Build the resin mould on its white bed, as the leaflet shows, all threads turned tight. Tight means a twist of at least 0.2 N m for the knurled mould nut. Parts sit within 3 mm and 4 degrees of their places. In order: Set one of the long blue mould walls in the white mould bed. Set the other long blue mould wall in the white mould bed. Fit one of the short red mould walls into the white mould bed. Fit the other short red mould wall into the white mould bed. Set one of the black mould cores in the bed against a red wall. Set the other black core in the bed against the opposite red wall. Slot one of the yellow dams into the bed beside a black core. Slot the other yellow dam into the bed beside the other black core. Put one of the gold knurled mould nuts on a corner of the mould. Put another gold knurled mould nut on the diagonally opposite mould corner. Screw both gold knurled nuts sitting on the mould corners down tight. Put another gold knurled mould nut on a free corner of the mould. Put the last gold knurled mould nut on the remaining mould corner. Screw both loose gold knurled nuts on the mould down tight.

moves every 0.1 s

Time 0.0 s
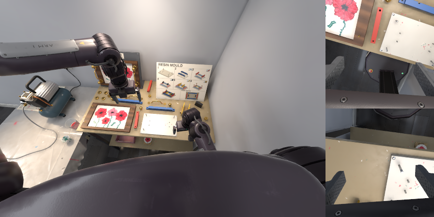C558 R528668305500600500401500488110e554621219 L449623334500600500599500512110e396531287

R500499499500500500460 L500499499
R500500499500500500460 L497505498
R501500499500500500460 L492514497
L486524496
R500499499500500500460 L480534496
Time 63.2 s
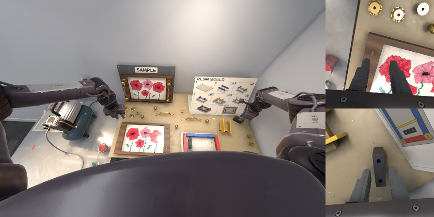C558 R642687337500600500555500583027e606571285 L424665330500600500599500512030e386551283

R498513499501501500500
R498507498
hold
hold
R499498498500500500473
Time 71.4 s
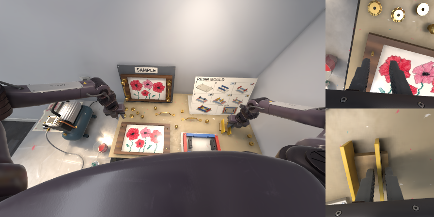C558 R618690321500600499596500474016e616564271 L424665329500600499599500512030e386552282

R499499499500500500484
R499499499
hold
hold
hold
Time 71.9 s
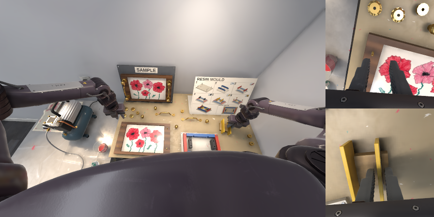C558 R618690321500600499596500474009e616564271 L424665330500600499599500512030e386552283

hold
hold
hold
R499497499
R499488499
R499478499
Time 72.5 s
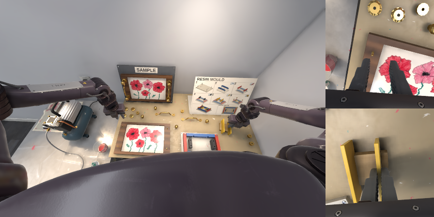C558 R618688321500600500596500474005e617563270 L424665330500600499599500512030e386552283

R499476499
R499479498
R499487499
hold
hold
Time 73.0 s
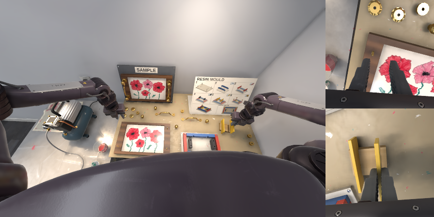C558 R618680321500600500596500474005e619559266 L424665330500600500599500512030e386552283

hold
hold
R496489496
R491481493501499500500
R479481486501497500500
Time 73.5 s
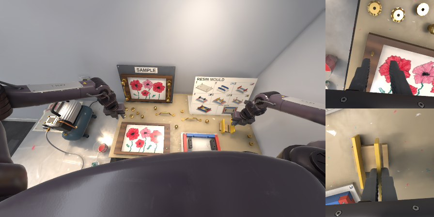C558 R616676320500600500597500474005e620557263 L424665329500600499599500512030e386552282

R467486477500495501500
R461492474500495500500
R460497472500495500500
R460500472500495500500
R459500472500495500500
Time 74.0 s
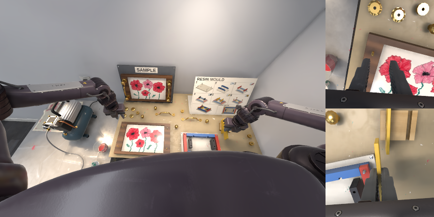C558 R596672307500600500599500483005e623554256 L424665330500600500599500512030e387552283

R459500472500495501500
R460500472500495501500
R462501473500495500500
R466503477500495500500
R478508485
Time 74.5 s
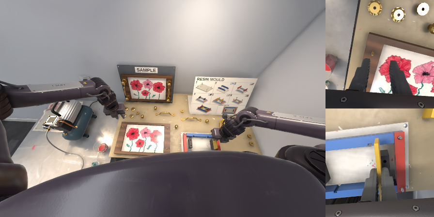C558 R576673293500600500600500493005e622556258 L424665330500600500599500512030e387552283

R488511492500498500500
R496508496
R499502498500500500500
R500499499
hold
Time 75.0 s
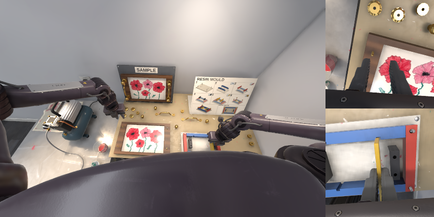C558 R573677291500600500600500494005e621558260 L424665330500600499599500512030e387552283

hold
hold
hold
hold
hold
R501504499
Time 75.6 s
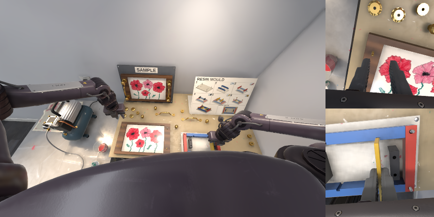C558 R573677292500600500600500494005e621558260 L424665330500600500599500512030e387552283

R501508499
R500511499
R500513499e496505511
R500514499
R500513500
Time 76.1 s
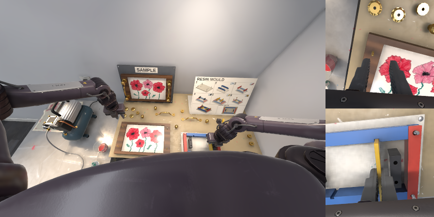C558 R573684291500600500600500494005e620560264 L424665330500600500599500512030e387552283

R499512500
R499510500
R500506500
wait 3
R499499500501500500510
R499499500501500500508
hold
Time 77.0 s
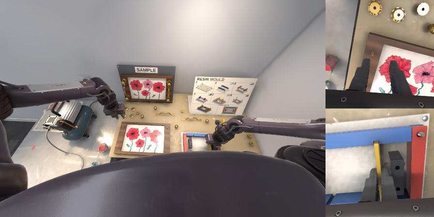C558 R573688292500600500600500494005e619563266 L424665330500600500599500512030e387552283

hold
hold
R500499498
R501493498
R502482500
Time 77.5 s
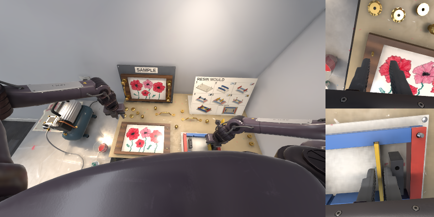C558 R573687292500600500600500494013e619562265 L424665330500600499599500512030e387552283

R510477509500502500503
R523480522500504500500
R533487531500506500500
R536494535499507500500
R537498536499507500500
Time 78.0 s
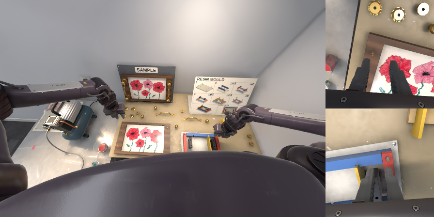C558 R587678305500600500599500486016e621557262 L424665330500600500599500512030e387552283

R537499537500506500500
R536500535501506500500
R534501532500506499500
R526504526500505499500
R515510516
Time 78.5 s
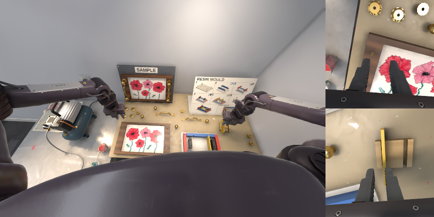C558 R604679322500600500597500476016e618560268 L424665330500600500599500512030e386552283

R507510506501501500500
R502504501501501500500
hold
R499499498500500499500
R499499498
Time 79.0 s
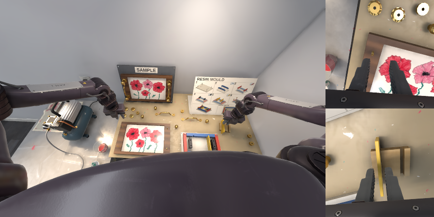C558 R608682325500600500596500474016e617562270 L424665330500600500599500512030e386552283

hold
hold
R497507499500500500503e496502507
R496514498500501500500e493506513
R497515499
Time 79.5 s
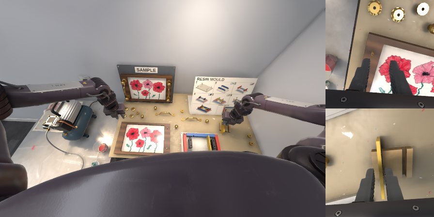C558 R607686325500600500596500473019e616563272 L424665330500600499599500512030e386551283

R498513499
R498508499
hold
hold
R499499498500500500481
hold
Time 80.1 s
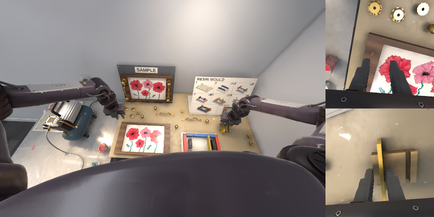C558 R606690325500600500596500473019e615565274 L424665330500600500599500512030e386552283

hold
hold
hold
hold
R500497499
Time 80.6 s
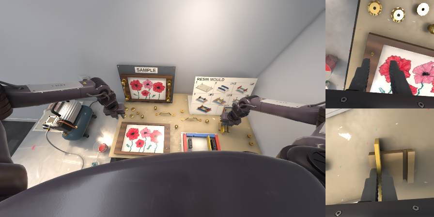C558 R606690325500600500596500473005e615565274 L424665330500600500599500512030e386552283

R500487499
R499478499
R499476499
R499479498
R499487499
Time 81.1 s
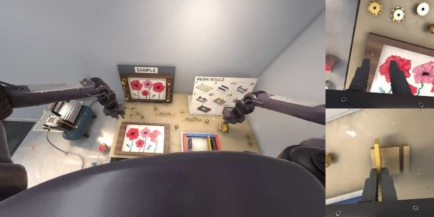C558 R607680325500600500596500473005e618560270 L424665330500600500599500512030e386552283

hold
hold
hold
R496489497501499500500
R490480494
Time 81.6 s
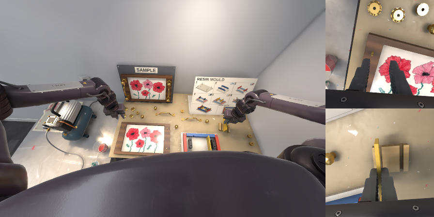C558 R606678324500600500596500473005e618559268 L424665329500600499599500512030e386552282

R478481486500498500500
R465488478500496500500
R458493476500495500500
R457498475500495500500
R456501475500495500500
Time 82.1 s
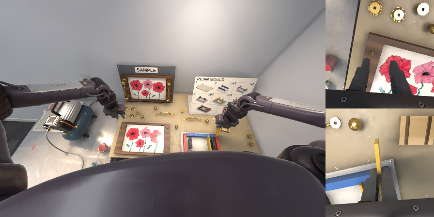C558 R586673313500600501598500481005e620557264 L424665330500600500599500512030e387552283

R456501475500496500500
R457500475500496500500
R457500475500495500500
R457500474500495500500e491508519
R457500475499496500500
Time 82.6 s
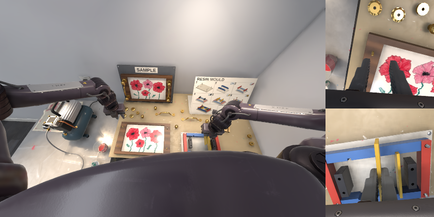C558 R562673300500600501599500490005e618561270 L424665330500600500599500512030e387552283

R459501477500496500500
R464504478500496500500
R476508485500497501500
R488511492
R496507497
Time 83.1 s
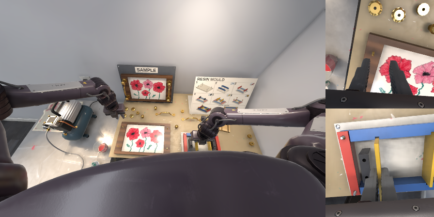C558 R548677292500600500600500495005e612568279 L424665330500600500599500512030e387551283

R499502498
hold
hold
R500506499500500499500
R501512500
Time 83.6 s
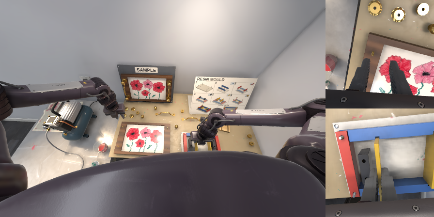C558 R548679292500600500600500494005e611569279 L424665330500600500599500512030e387551283

R501516500
R500517499
R500517498
R500514499
R500508499
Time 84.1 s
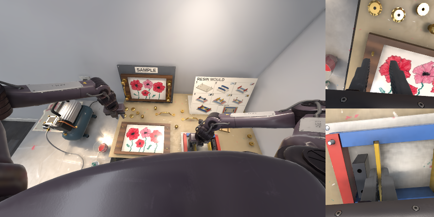C558 R548688293500600500600500495005e609573281 L424665330500600500599500512030e387551283

hold
hold
R500501499500500500510
R500501499500500500508
hold
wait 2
